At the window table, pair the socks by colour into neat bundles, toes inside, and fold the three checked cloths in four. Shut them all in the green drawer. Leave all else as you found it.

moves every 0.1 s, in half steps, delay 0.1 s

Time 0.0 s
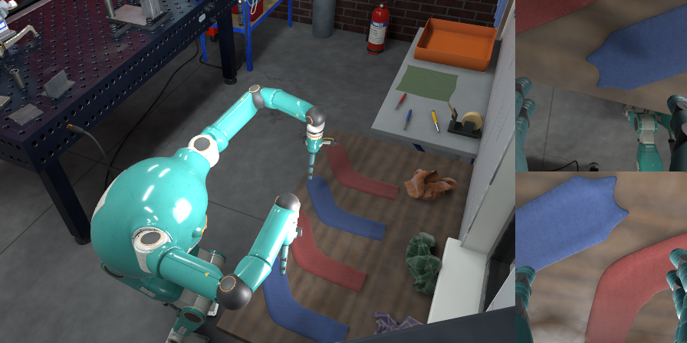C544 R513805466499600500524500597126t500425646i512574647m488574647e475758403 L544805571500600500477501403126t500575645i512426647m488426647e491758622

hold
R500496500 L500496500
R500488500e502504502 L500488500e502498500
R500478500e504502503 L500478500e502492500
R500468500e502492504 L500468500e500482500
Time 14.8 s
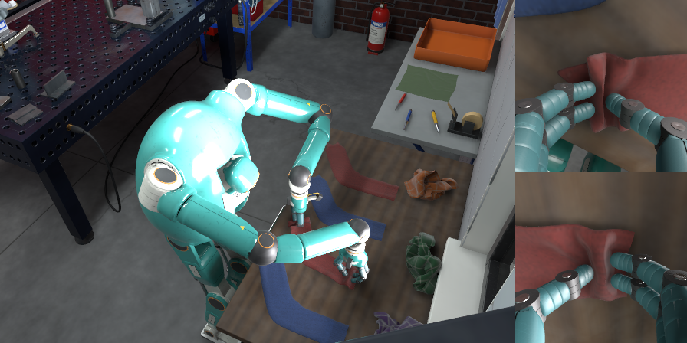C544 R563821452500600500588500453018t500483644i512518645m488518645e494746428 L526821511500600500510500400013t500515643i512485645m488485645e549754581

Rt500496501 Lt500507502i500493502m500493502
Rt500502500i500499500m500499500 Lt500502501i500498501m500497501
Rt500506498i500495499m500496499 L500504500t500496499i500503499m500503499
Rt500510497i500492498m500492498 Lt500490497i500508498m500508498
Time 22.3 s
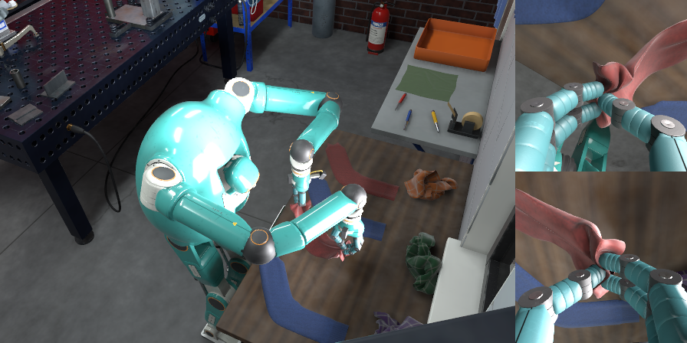C544 R557786456500600500588500453000t500495642i512506645m488506645e493729418 L526786505500600500510500400000t500506642i512494645m488493645e555736573

R500490500 L500488500
hold
L500500500
hold
hold
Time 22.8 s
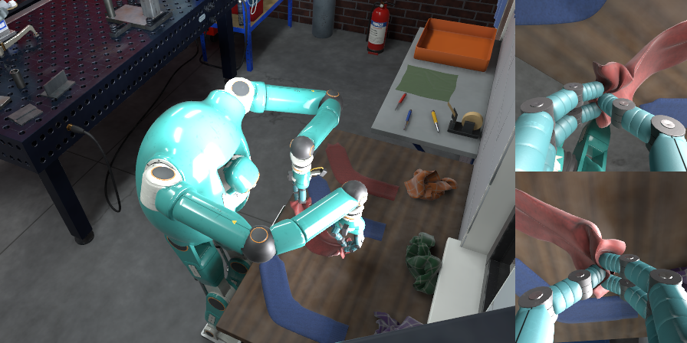C544 R557784456500600500588500453000t500495642i512506645m488506645e493727418 L526783505500600500510500401000t500506642i512494645m488493645e556734572

hold
B500501500
B500504500
B500507500
B500510500
B500514500
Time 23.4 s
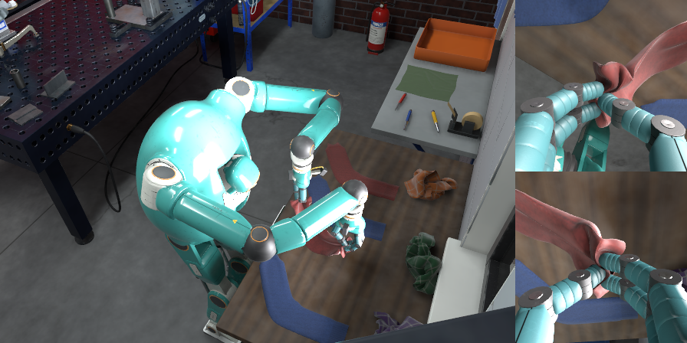C544 R558784457500600500588500453000t500495642i512506645m488506645e494727419 L527783506500600500510500401000t500506642i512494645m488493645e556734574

B500517500
B500519501
B500522501
B500524500
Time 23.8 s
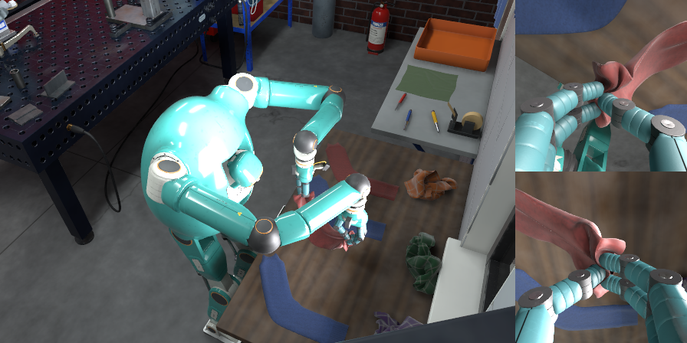C544 R561784463500600500588500453000t500495642i512506645m488506645e497727425 L530783512500600500510500401000t500506642i512494645m488493645e559734580

B500526500
B500529500
B500531500
B500533500
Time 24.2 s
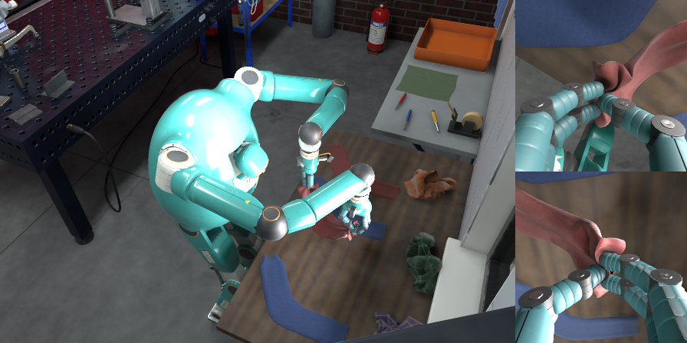C544 R566784474500600500588500453000t500495642i512506645m488506645e502727436 L535783523500600500510500401000t500506642i512494645m488493645e564734591

B500534501
B500536501
B500537500
B500538500
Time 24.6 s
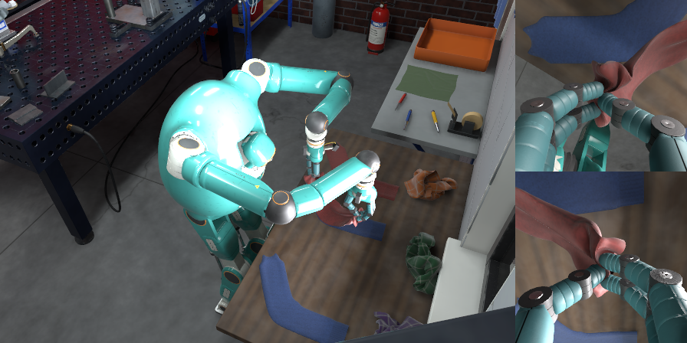C544 R572784487500600500588500453000t500495642i512506645m488506645e508727449 L541783536500600500510500401000t500506642i512494645m488493645e570734604

B500538501
B500539501
B500539500
B500539500
